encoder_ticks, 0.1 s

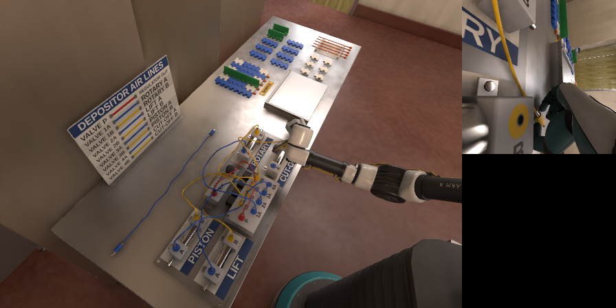R joints 22 26 59 -25 -78 40, 412 -589 851, -47 -32 -83, 56 -83 0, 12, tips 17 28 106, 17 66 108, 6 44 74, -10 40 66, -21 39 60. Torso joints 411. Base. Camera 566 177 1688, 10 -58 -81, -96 -26 7
2298,2341,2723,1759,1160,2501,12,17,28,106,17,66,108,6,44,74,-10,40,66,-21,39,60,411,0,0,2048

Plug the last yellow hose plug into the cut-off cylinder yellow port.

2298,2339,2712,1756,1170,2506,12,17,28,106,17,66,108,6,44,74,-10,40,66,-21,39,60,411,0,0,2048
